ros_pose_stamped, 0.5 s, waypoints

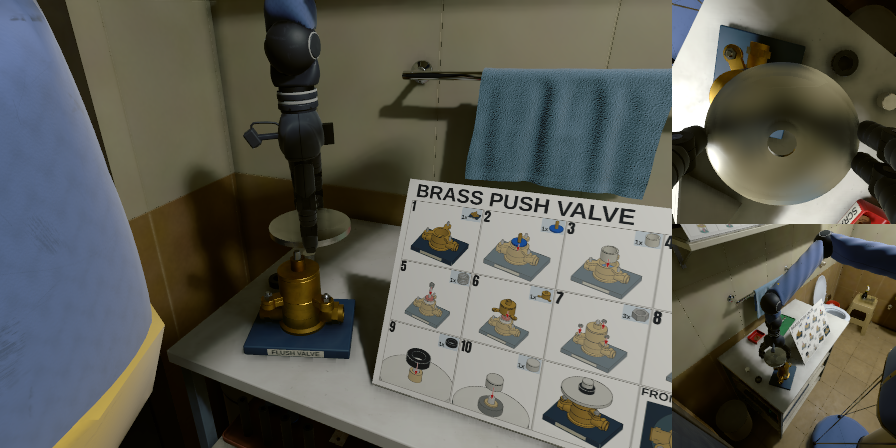R 662 18 986, 1 -2 -100, 90 43 0, 127, tips 0 -78 177, 15 72 177, -15 72 178. Camera 69 -281 1276, 84 36 -42, 37 -93 -4
pose: {position: {x: 0.6621, y: 0.0178, z: 0.9857}, orientation: {x: 0.534, y: 0.846, z: -0.005, w: 0.011}}
gripper: {position: 0.1268}
thumb: {thumb_x: 0.0000, thumb_y: -0.0776, thumb_z: 0.1769}
index: {index_x: 0.0152, index_y: 0.0717, index_z: 0.1775}
middle: {middle_x: -0.0152, middle_y: 0.0717, middle_z: 0.1781}

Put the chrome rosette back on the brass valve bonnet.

pose: {position: {x: 0.6063, y: 0.0172, z: 0.9768}, orientation: {x: 0.533, y: 0.846, z: -0.009, w: 0.009}}
gripper: {position: 0.1121}
thumb: {thumb_x: 0.0000, thumb_y: -0.0567, thumb_z: 0.1791}
index: {index_x: 0.0152, index_y: 0.0548, index_z: 0.1787}
middle: {middle_x: -0.0152, middle_y: 0.0557, middle_z: 0.1799}
